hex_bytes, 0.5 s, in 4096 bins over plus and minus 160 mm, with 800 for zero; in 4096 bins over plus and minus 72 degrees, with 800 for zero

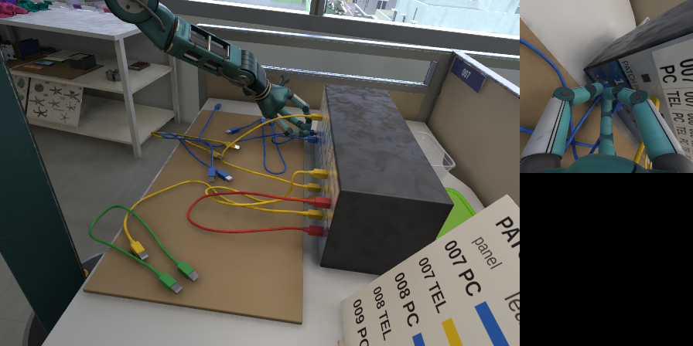R 154 385 782, 82 56 -11, 16 -41 -90, 4, tips 0 -15 152, 1 1 147, -13 7 152. Base. Camera 442, 4 57 82, 100 -7 0

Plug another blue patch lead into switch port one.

800800800800800800FFF800800800800800800800800800800800800
